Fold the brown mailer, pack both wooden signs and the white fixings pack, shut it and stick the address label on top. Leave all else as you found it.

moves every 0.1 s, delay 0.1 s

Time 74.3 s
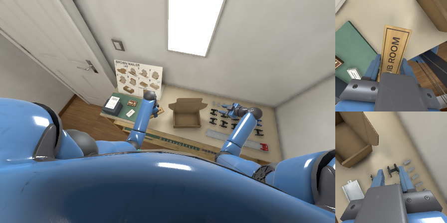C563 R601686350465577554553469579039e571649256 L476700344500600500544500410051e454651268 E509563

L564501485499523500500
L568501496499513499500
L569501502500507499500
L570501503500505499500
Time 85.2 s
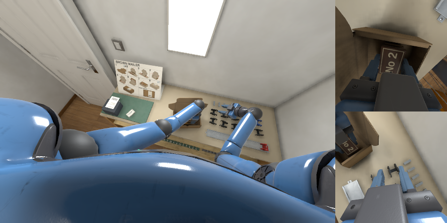C563 R601686349465577554553469579039e571649256 L551718340500600500501500400055e494631291 E509563

L500508500
hold
hold
hold
L500500500500499500513
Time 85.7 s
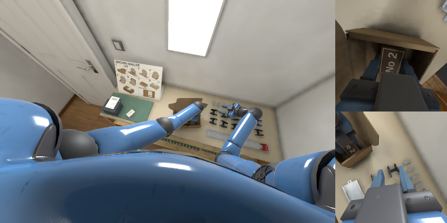C563 R601686349465577554553469579039e571649256 L551721340500600500501500400055e496628293 E509563

L500500500
hold
hold
hold
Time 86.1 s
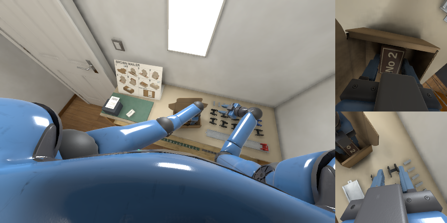C563 R601686349465577554553469579039e571649256 L551721340500600500501500400065e496628293 E509563

hold
L500493499
L500481499
L496469499
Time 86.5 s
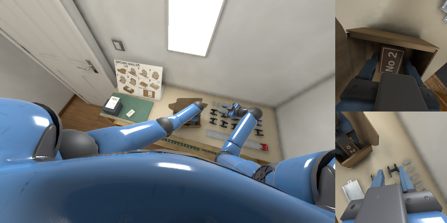C563 R601686349465577554553469579039e571649256 L551720340500600500501500400068e495629293 E509563

L488460498500499500500
L473464498500497500500
L452479498500495500500
L436493498499493501500
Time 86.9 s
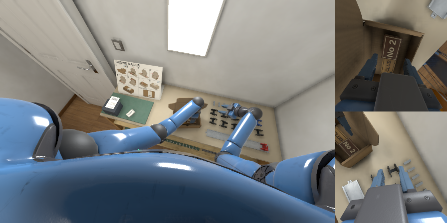C563 R601686350465577554553469579039e571649256 L545705340501600501504501400068e486638286 E509563

L431498497499492501500
L431498498500492500500
L432499498500492500500
L432499498500492501500
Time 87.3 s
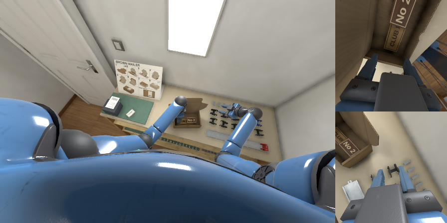C563 R601686349465577554553469579039e571649256 L517702338501600500515500401068e468647276 E509563

L432499500500491501500
L433499505500489501500
L433499510500487501500
L433500515500485501500
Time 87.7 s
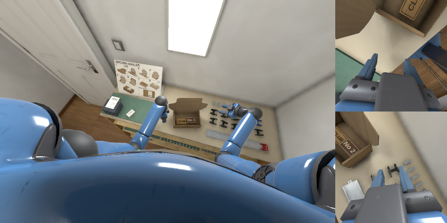C563 R601686350465577554553469579039e571649256 L488702339501600500528500404068e455651266 E509563

L434500519500483501500
L435500521500482501500
L435500521500482501500
L434500521500483501500
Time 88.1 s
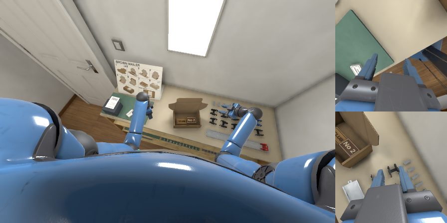C563 R601686349465577554553469579039e571649256 L460701346501600500551500414068e451651267 E509563

L434500521500483501500
L438505519500484500500
L447515514500487500500
L460522510501491501500
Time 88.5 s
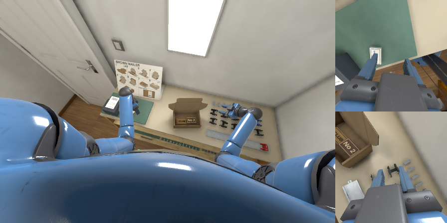C563 R601686349465577554553469579039e571649256 L432702354501600500571499429068e446649276 E509563

L476523505
L488517501
L496508500500499501500
hold
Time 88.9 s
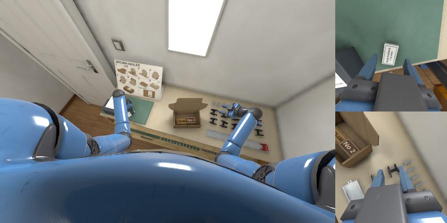C563 R601686349465577554553469579039e571649256 L421711357501600500576500435068e442648280 E509563

hold
hold
L498511499500500500490
L497521498
